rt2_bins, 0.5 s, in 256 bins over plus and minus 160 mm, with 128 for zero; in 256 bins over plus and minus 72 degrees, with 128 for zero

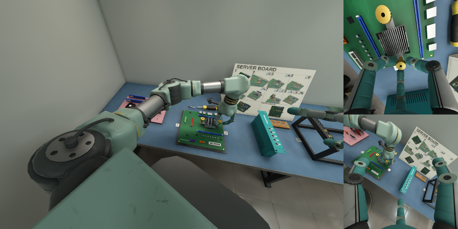R 456 -132 372, 60 54 -60, 60 -79 -11, 142, tips 0 -82 147, 71 41 147, -71 41 147. L 571 78 67, 0 0 -100, 76 65 0, 27, tips 0 22 146, 19 -11 147, -18 -11 146. Base. Head 38 48. Camera 89 47 574, 52 41 -75, 61 -79 0

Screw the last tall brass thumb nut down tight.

0 128 128 128 128 128 128 0 128 128 128 128 128 128 128 128 128 129 128 128 129 128 233 206 128 128 128 128 128 128 128 128 128 128 128 128 128 128
